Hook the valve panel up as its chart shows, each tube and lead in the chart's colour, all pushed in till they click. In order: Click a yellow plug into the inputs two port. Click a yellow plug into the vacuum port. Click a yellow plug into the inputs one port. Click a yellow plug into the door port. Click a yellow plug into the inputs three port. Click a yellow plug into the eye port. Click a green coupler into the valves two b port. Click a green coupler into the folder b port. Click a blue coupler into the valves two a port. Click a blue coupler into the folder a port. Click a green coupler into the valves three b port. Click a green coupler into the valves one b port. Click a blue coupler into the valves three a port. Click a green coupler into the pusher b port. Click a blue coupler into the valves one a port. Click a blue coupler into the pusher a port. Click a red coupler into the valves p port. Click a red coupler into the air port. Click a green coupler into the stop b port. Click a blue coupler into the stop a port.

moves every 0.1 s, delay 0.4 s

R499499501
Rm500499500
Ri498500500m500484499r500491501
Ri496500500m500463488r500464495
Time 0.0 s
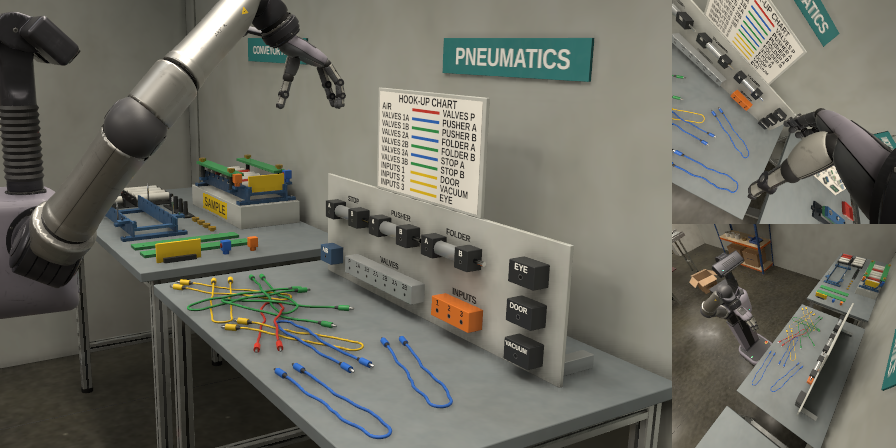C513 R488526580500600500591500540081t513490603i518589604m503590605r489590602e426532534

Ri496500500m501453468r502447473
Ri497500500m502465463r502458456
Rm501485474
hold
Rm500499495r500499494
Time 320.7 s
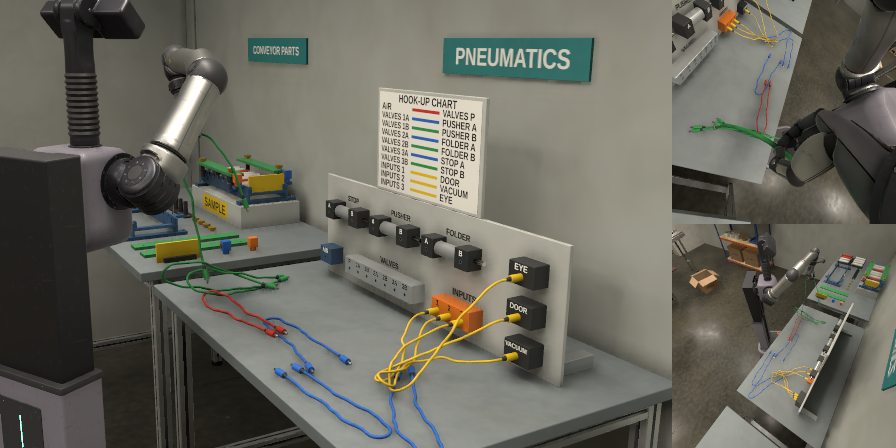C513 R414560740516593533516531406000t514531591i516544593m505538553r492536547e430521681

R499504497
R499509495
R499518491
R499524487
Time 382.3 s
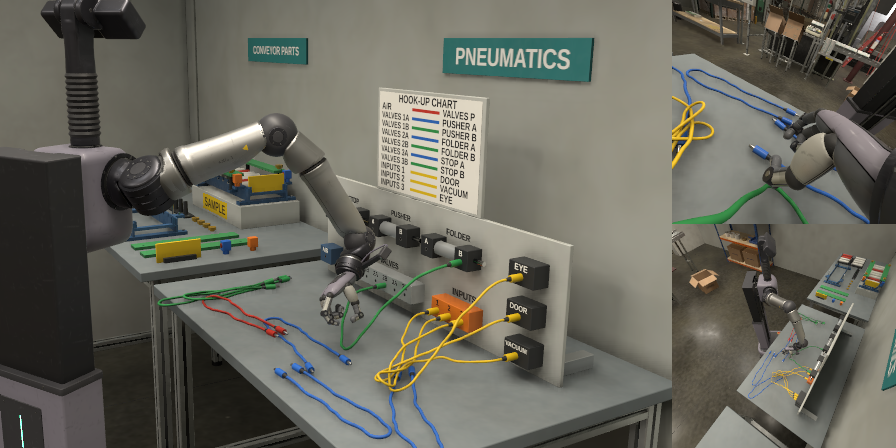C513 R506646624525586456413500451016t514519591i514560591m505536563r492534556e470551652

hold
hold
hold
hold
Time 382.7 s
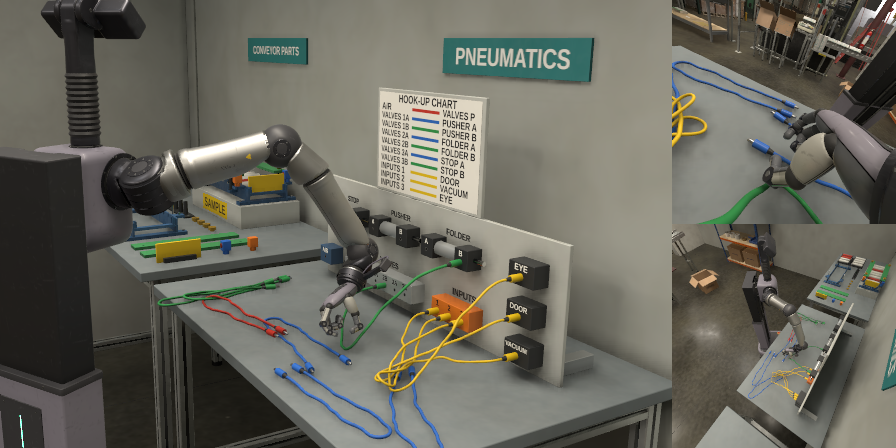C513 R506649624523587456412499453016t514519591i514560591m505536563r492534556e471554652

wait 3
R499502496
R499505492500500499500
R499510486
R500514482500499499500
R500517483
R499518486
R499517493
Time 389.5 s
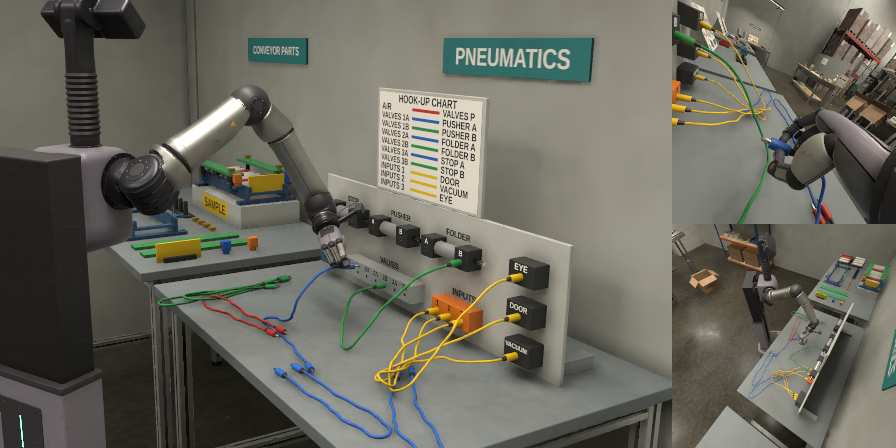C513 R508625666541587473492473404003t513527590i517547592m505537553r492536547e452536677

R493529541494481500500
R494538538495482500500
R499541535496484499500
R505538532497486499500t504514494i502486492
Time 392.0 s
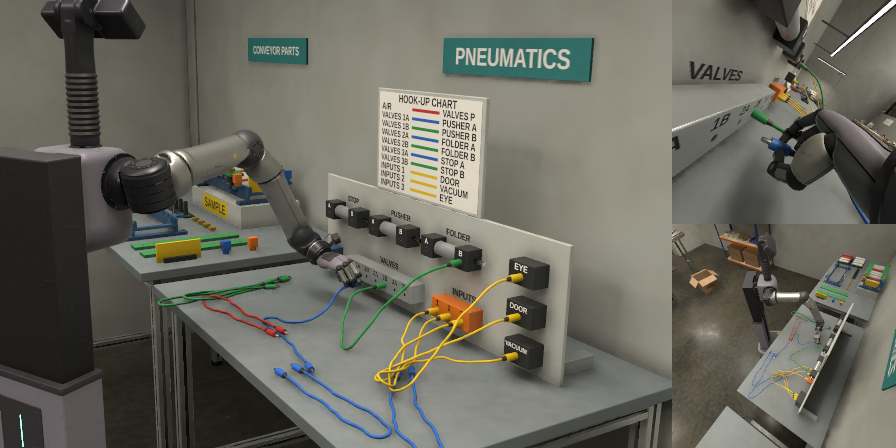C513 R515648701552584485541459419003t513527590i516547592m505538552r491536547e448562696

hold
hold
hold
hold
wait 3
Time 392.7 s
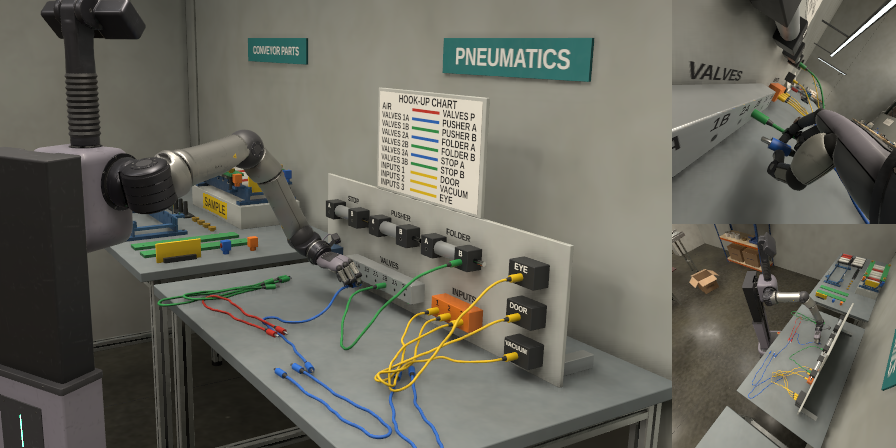C513 R515648701552584485541459419003t513527590i516547592m505538552r491536547e448562696

hold
hold
hold
hold
hold
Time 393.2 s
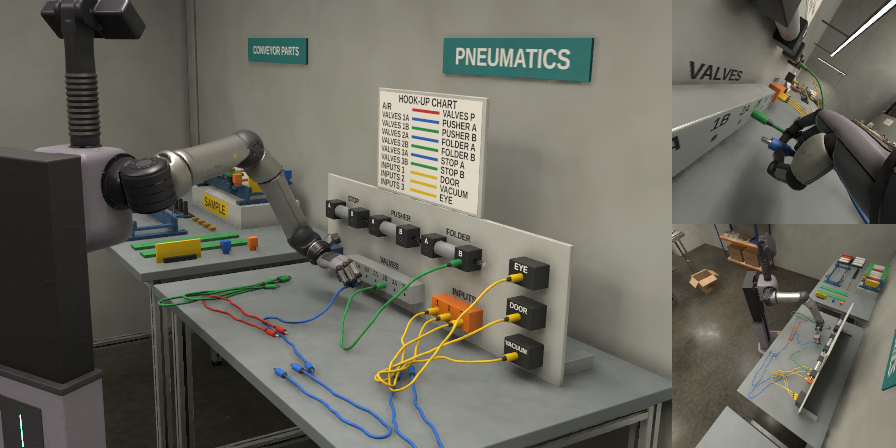C513 R515648701552584485541459419003t513527590i516547592m505538552r491536547e448562696

hold
hold
hold
hold
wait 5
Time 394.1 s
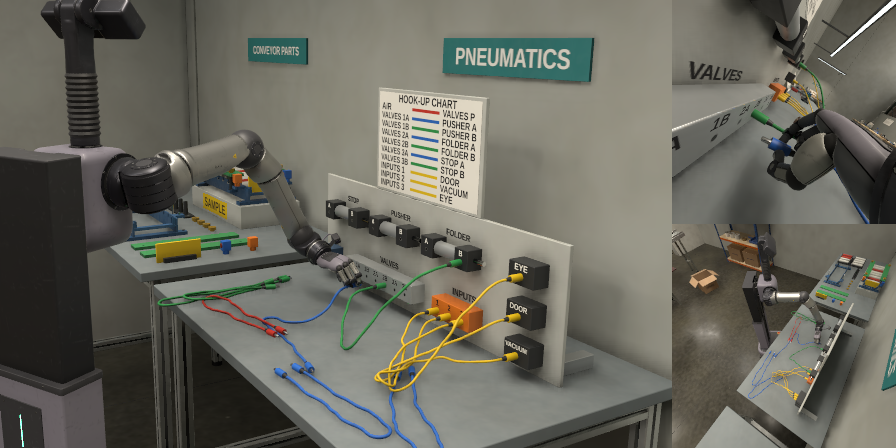C513 R515648701552584485541459419003t513527590i516547592m505538552r491536547e448562696

hold
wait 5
R500498501500501499500
R502498502500502499500
R504499503501503499500
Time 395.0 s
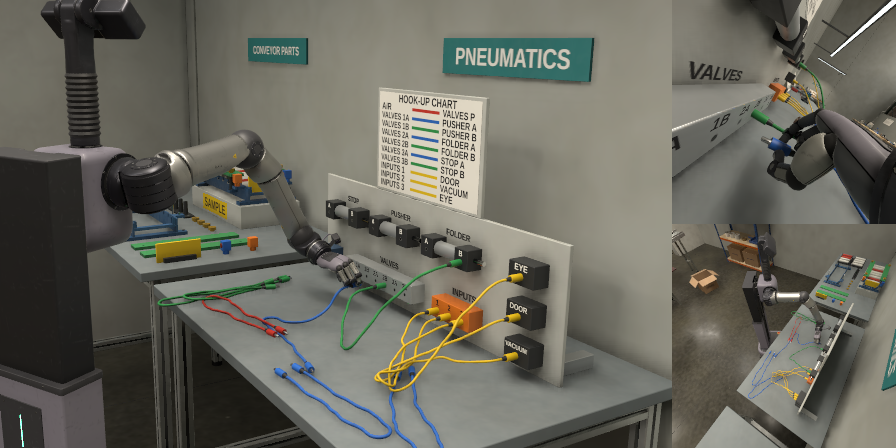C513 R515648701552584485541459419003t513527590i516547592m505538552r491536547e448562696

R504499503501504499500
R504499503501504499500
R504499502501504498500
R504498502500503498500
R504499503500503498500
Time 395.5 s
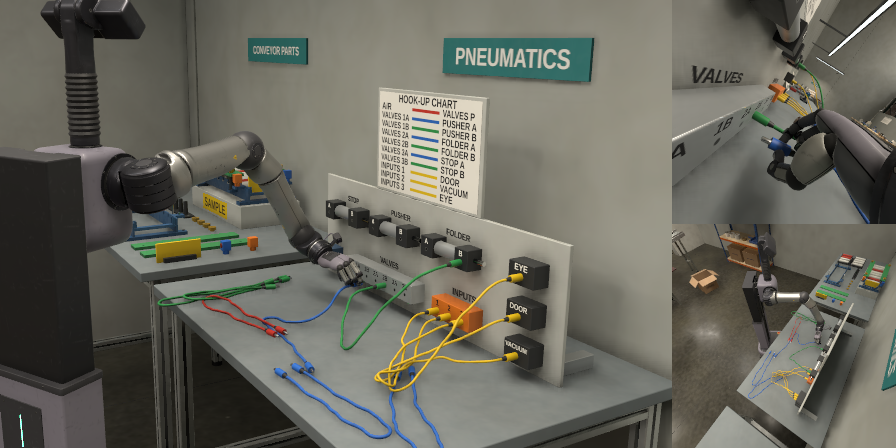C513 R516647702552584484539459417003t514527590i516547592m505538552r491536547e448564696

R504499503500503499500
R505499503501504499500
R505499503
R504498503
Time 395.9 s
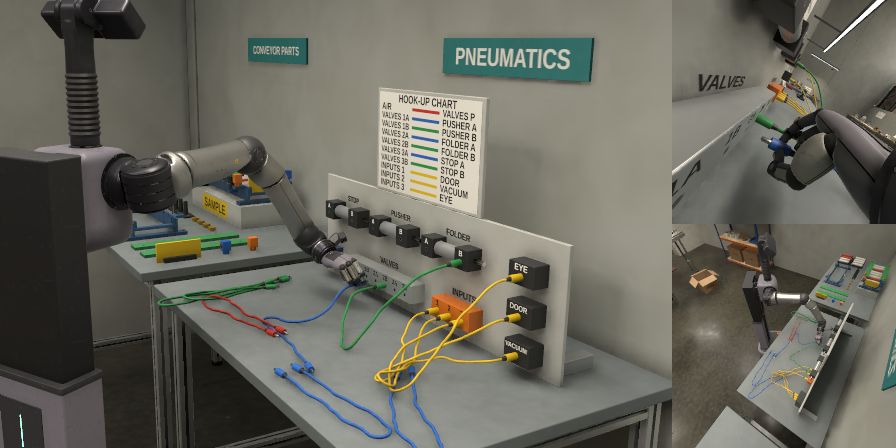C513 R518647703553583482535459416003t514527590i516547592m505538552r491536547e449567696

R504498503
R504498503
R504499503
R504499503
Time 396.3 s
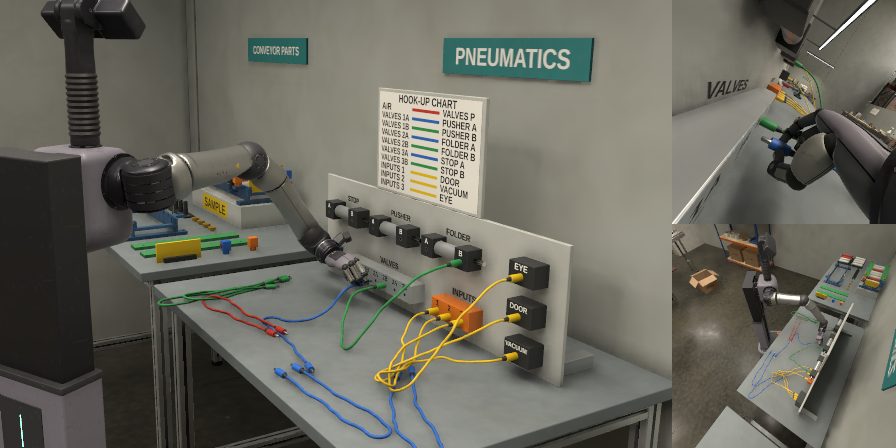C513 R520648704553582480531459414003t514527590i516547592m505538552r491536547e450570695

R504499503
R504499502
R503498502
R503498503t503515493i502485490
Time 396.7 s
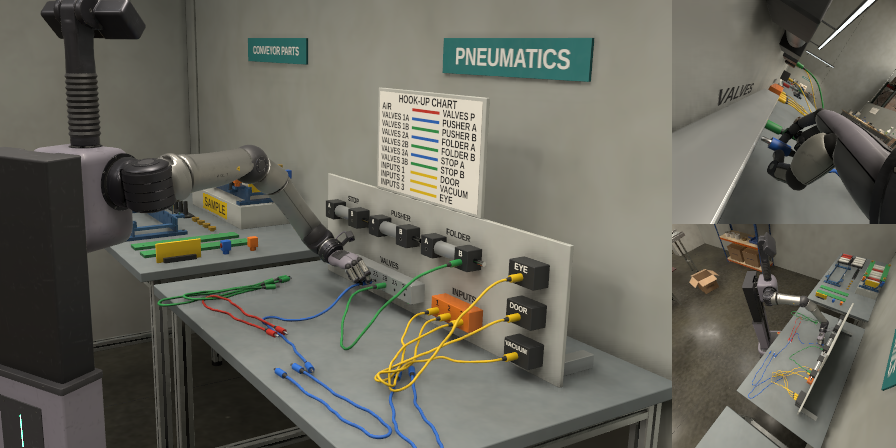C513 R522647705553582480531460414003t514527590i516547592m505538552r491536547e451572695

Rt504517491i503483487
Rt505520490i504481486
Rt505522488i504480484
R501499502t506524486i505478482
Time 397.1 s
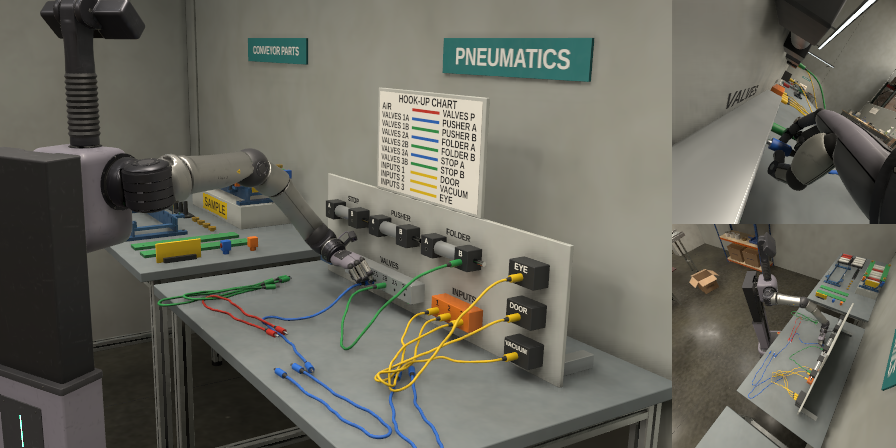C513 R523647705553582480531460414003t512527590i516547592m505538552r491536547e451573694

Rt507524485i506478481
R501499502
R502499505500499499500
R503499508501499497500
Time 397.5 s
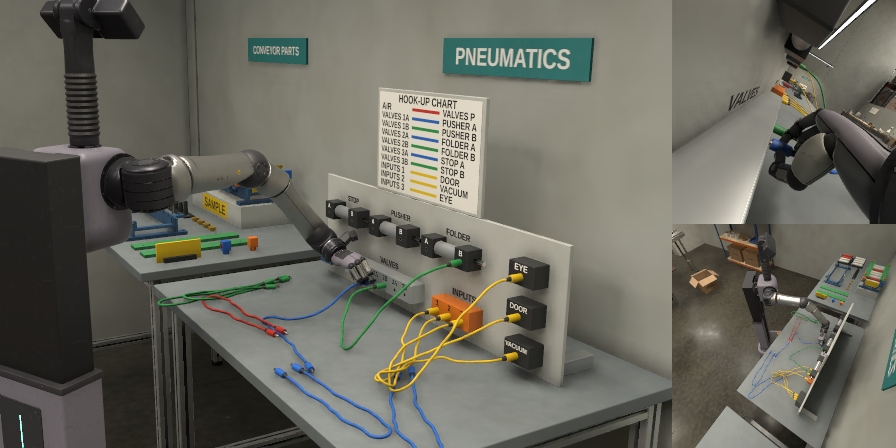C513 R523647706553582480531460414003t512528590i516547592m505538552r491536547e451574694

R505500510501498497500
R506500510501498497500
R507500511501498498500
R508501512
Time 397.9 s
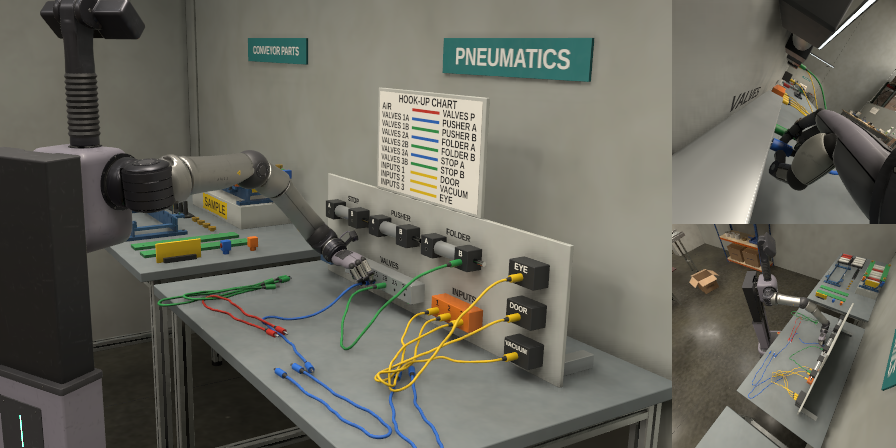C513 R524647706554582480531459414002t512528590i515547592m505538552r491536547e451575695

R506502511
R505501511
hold
hold
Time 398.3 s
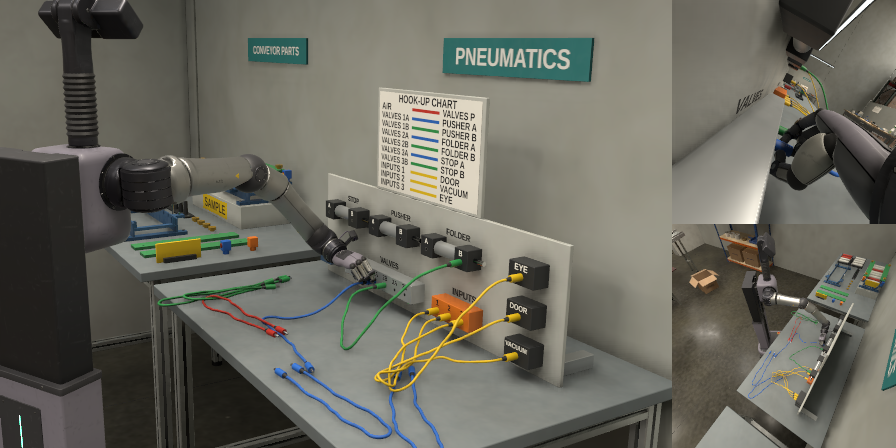C513 R525648707556581482530459414002t512529590i515547592m505538552r491536547e451577694

hold
R504501509t506518489i505479486
R503501508t503507497i502491496
R502500506t500499500i500499500
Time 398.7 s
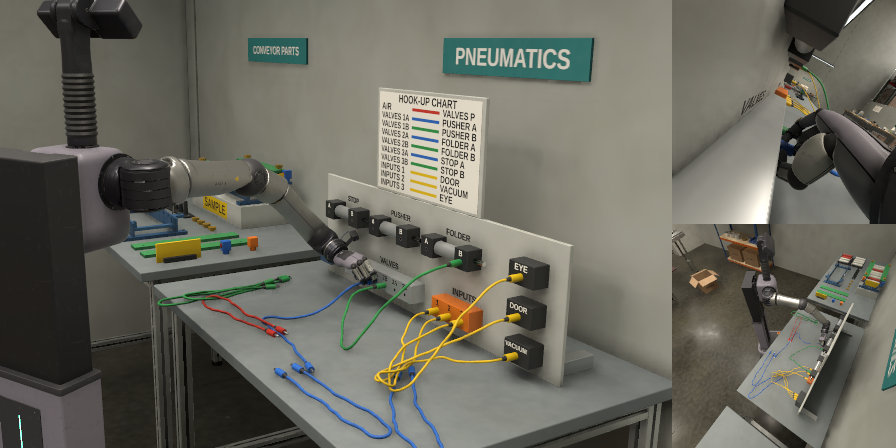C513 R525648708556581482530459414001t511530589i515549592m505538552r491536547e451579694

R500500504t501497500i500500499
R497500501t501495501i500500499
R494498498t500495501i500501499
R490496496t500491501i499507498m500499504r500499503
R487494495t502493502i499507498m500498506r500499504
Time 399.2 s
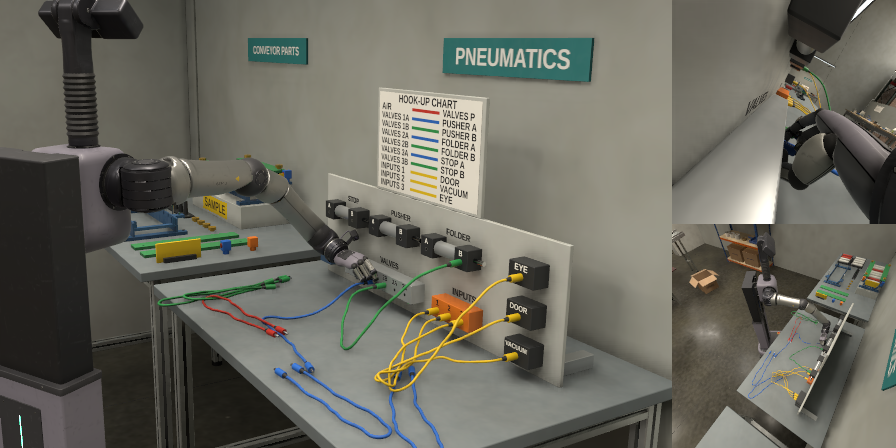C513 R526648709557581483531460414004t510530589i514553594m505538552r491536547e451578695

R483490494t503495500m500498506r501499504e492478507
R480487494500501500500i500501500m500500505r501499505e490474506
R474482493500502500500t501500500i500499500m500500504
R470479491501504500500r500499503
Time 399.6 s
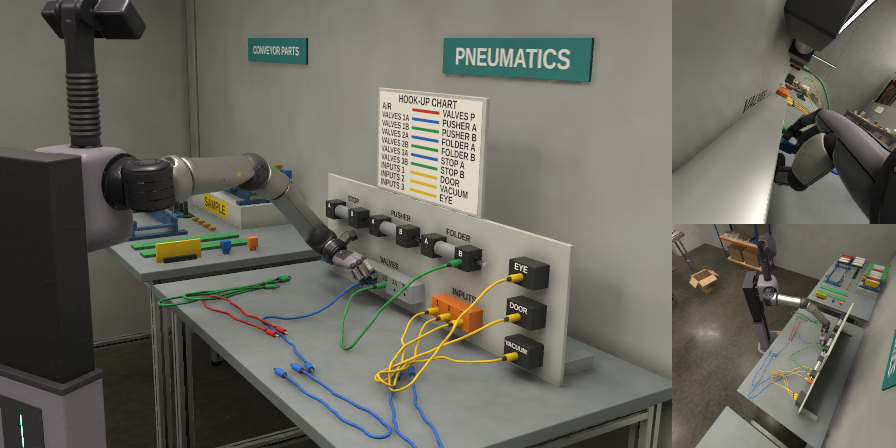C513 R523647708557581483531460414015t511521590i514559592m505537556r491535549e450574695

R470478485502508500500m500500502r500500502
R472482477503512500500t501500500
R478488468504516501500
R483494460505520501500
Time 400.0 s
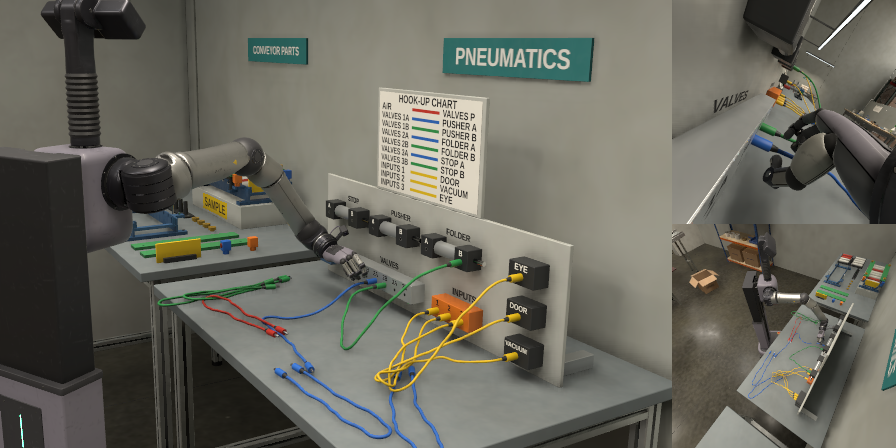C513 R516642706556581482530460413016t513520590i514560591m505536561r492534554e447564697

R487498455505522501500
R489499452506524500500
R489500452506524500500
R489499451506524499500e514487480
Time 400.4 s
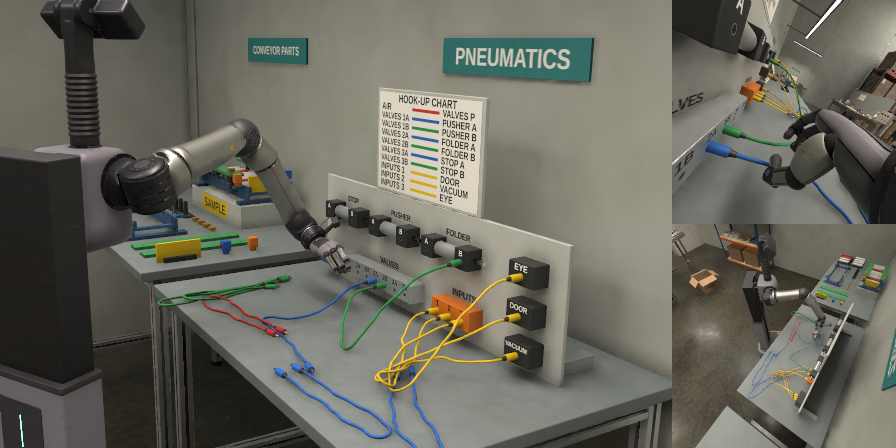C513 R508638696553582477515464408016t514520590i514560591m505536562r492534555e447554694

R488499451505523499500
R488499450505523498500
R488499450506524498500
R488499450506524498500
